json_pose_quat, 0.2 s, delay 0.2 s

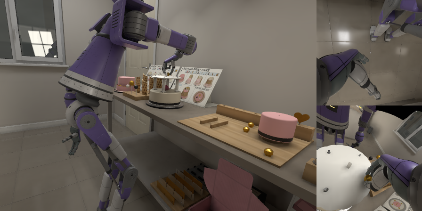R 473 99 1015, 0 0 -100, -75 67 1, 16, tips 15 32 123, 24 64 124, 6 63 125, -10 40 63. L -192 225 534, -69 -61 -40, -40 -14 91, 96, tips 15 12 123, 21 -106 124, 4 -106 125, -13 -107 122. Base. Camera -303 -889 1079, 56 79 -24, 82 -57 6
{"right": {"position": [0.473, 0.099, 1.015], "rotation": [0.001, 0.409, -0.913, -0.003], "gripper": 0.016, "thumb": [0.015, 0.032, 0.123], "index": [0.024, 0.064, 0.124], "middle": [0.006, 0.063, 0.125], "ring": [-0.010, 0.040, 0.063]}, "left": {"position": [-0.192, 0.225, 0.534], "rotation": [0.515, 0.733, -0.403, -0.186], "gripper": 0.096, "thumb": [0.015, 0.012, 0.123], "index": [0.021, -0.106, 0.124], "middle": [0.004, -0.106, 0.125], "ring": [-0.013, -0.107, 0.122]}, "base": [0.000, 0.000, 0.000]}

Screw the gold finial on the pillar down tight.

{"right": {"position": [0.474, 0.098, 1.015], "rotation": [0.002, 0.063, -0.998, 0.001], "gripper": 0.001, "thumb": [0.019, 0.061, 0.111], "index": [0.021, 0.048, 0.119], "middle": [0.005, 0.047, 0.117], "ring": [-0.010, 0.040, 0.058]}, "left": {"rotation": [0.514, 0.734, -0.404, -0.185]}}
